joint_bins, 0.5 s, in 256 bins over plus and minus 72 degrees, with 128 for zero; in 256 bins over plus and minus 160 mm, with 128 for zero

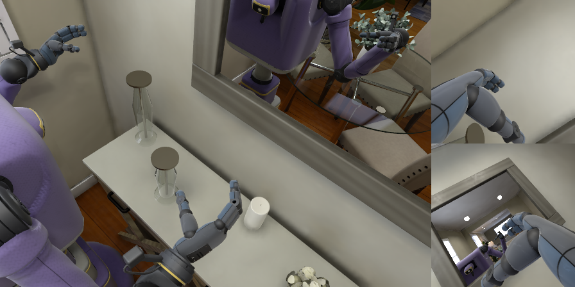R joints 5 29 70 130 85 -69 53, 312 -499 610, 75 66 1, 62 -71 33, 83, tips 17 -11 104, 26 92 107, 7 92 107. L joints 15 17 -21 141 -17 -57 125, 463 165 542, 73 -66 17, -67 -74 0, 83, tips 17 11 104, 26 -92 107, 7 -92 107. Torso joints 528. Camera 89 -651 1077, 53 36 -77, 65 -75 10

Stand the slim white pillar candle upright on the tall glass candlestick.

124 129 130 129 131 132 129 255 128 128 128 128 128 128 128 128 128 128 128 128 130 128 127 127 255 128 128 128 128 128 128 128 128 128 92
